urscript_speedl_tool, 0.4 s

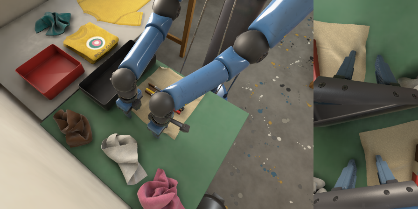R -95 687 335, 1 100 2, 60 -2 80, 45. L 22 686 248, 1 100 2, -60 2 -80, 45. Base. Camera 1503, 1 88 47, 100 -1 0

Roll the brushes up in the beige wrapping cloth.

speedl(in_tool([0.000, -0.001, 0.007, 0.00, 0.00, 0.00]), a=5) # right
rq_move(134) # right
speedl(in_tool([0.000, 0.000, 0.009, 0.00, 0.00, 0.00]), a=5) # left
rq_move(133) # left
set_base([0.000, 0.000, 0.000])
